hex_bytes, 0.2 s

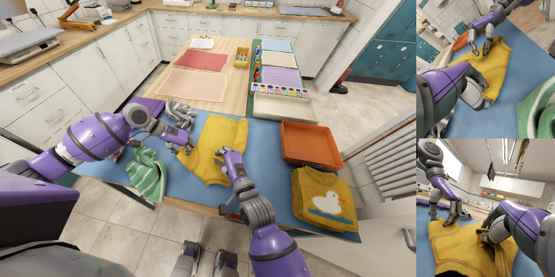R 39 463 256, -39 68 62, 3 -66 75, 6, tips 15 37 124, 21 59 125, 4 58 125, -13 54 122. L -108 485 292, 0 100 0, -100 0 -3, 28, tips 15 -26 124, 21 -70 125, 4 -69 125, -13 -64 122. Base. Camera 501, 0 80 60, 100 0 0

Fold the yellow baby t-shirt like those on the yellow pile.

800800800800800800FFF81389D7C37F579F7DE8007C97EB8007F4800800800800800800800B46800800800800800800800800800800800800800800800
